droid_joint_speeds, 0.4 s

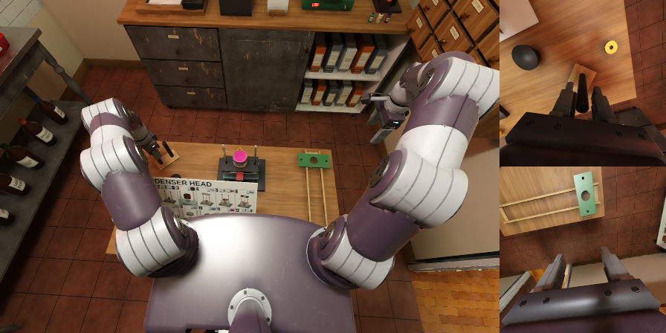R joints 27 31 30 68 0 51 64, 481 -402 313, 0 0 -100, 100 -1 0, 67. L joints 32 68 24 54 0 34 -65, 474 450 90, 1 0 -100, 53 85 0, 36. Torso joints 838. Base. Head 3 63. Camera 7 4 934, 45 2 -89, 5 -100 0

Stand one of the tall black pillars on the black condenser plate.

[0.00, 0.00, 0.00, 0.00, 0.00, 0.00, 0.00, 0.29, -0.01, -0.01, 0.00, 0.01, 0.00, 0.00, 0.01, 0.62, 0.000, 0.000, 0.000, 0.000, 0.00, 0.00]
